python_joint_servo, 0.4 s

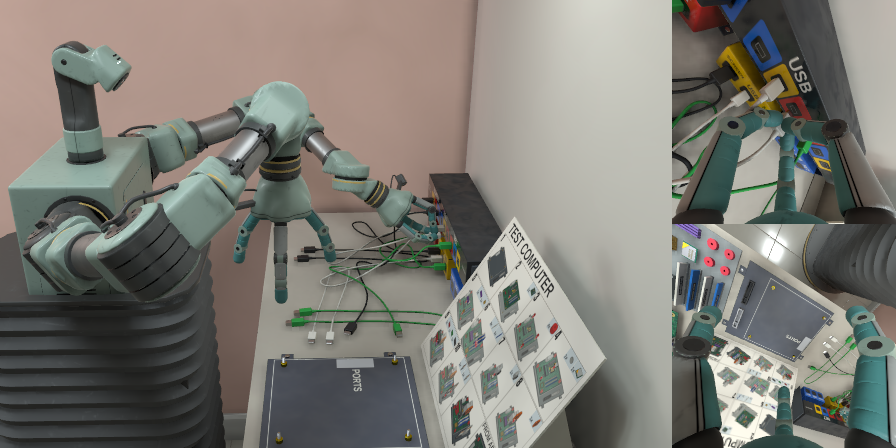R joints 123 53 -88 111 -113 138 101, 389 -271 304, 0 0 -100, 0 100 0, 142, tips 0 -82 147, 71 41 147, -71 41 147. L joints 103 42 -121 97 -158 54 76, 705 259 111, 81 1 -59, 59 3 81, 5, tips 0 5 141, 13 -3 143, -13 -3 143. Torso joints 303. Base. Camera 446 -1233 805, 2 91 -41, 100 -2 0
right.servo_j([2.149, 0.928, -1.544, 1.941, -1.972, 2.412, 1.754])
right.gripper.move(0.142)
right.move_thumb(0.000, -0.082, 0.147)
right.move_index(0.071, 0.041, 0.147)
right.move_middle(-0.071, 0.041, 0.147)
left.servo_j([1.798, 0.728, -2.110, 1.698, -2.764, 0.944, 1.326])
left.gripper.move(0.005)
left.move_thumb(0.000, 0.005, 0.141)
left.move_index(0.013, -0.003, 0.143)
left.move_middle(-0.013, -0.003, 0.143)
torso.move(0.303)
base.move(0.000, 0.000, 0.000)

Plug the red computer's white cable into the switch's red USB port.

left.servo_j([1.791, 0.712, -2.106, 1.664, -2.747, 0.933, 1.314])
left.gripper.move(0.006)
left.move_thumb(0.000, 0.001, 0.138)
left.move_index(-0.016, 0.003, 0.123)
left.move_middle(0.016, 0.003, 0.124)
